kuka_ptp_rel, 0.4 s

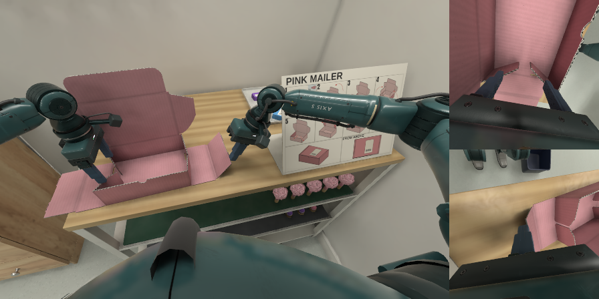R joints 77 46 -87 100 -82 66 -134, 455 -117 926, -3 43 -90, -6 90 43, 0. L joints 77 51 -80 97 82 -91 -43, 479 256 943, 0 0 -100, -100 -3 0, 83. Torso joints 416. Base. Head -11 47. Camera 104 -18 1344, 67 -13 -73, -20 -98 0

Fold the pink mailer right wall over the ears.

R: PTP_REL {A1 4.06, A2 -3.10, A3 -0.39, A4 1.21, A5 1.12, A6 0.85, A7 4.83}
R: GRIP(0.3)
L: PTP_REL {A1 0.17, A2 0.03, A3 0.06, A4 0.32, A5 0.03, A6 -0.22, A7 0.28}
L: GRIP(83.3)
SET_torso({t1 -1.0})
